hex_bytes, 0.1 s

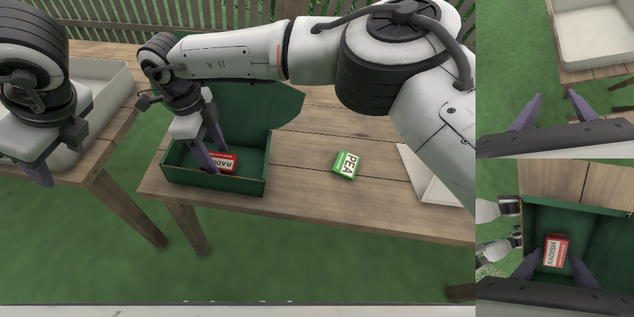R -49 414 314, 27 96 -5, 18 0 98, 71. L -336 315 230, -51 85 10, 18 0 98, 71. Base. Head 0 53. Camera 1261, 0 79 61, 100 0 0

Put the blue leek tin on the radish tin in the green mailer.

7FC7FD7EC80080080072180E8007EA800800800725800800800800800
